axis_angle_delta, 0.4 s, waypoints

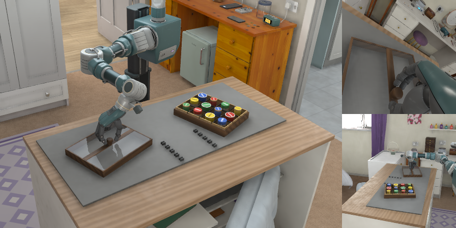R 407 -660 1005, 0 0 -100, -45 -89 0, 30, tips 15 24 124, 23 69 125, 6 70 125, -10 40 66, -21 39 60. Base. Camera 1402 -1500 1913, -54 66 -52, 75 66 4

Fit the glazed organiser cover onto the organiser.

position: 0.0 0.0 0.1; gripper: 2.0; thumb: 0.0 0.5 0.0; index: 0.0 -0.5 0.0; middle: 0.0 -0.6 0.0; ring: 0.0 0.0 0.0; little: 0.0 0.0 0.0
base: 0.0 0.0 0.0
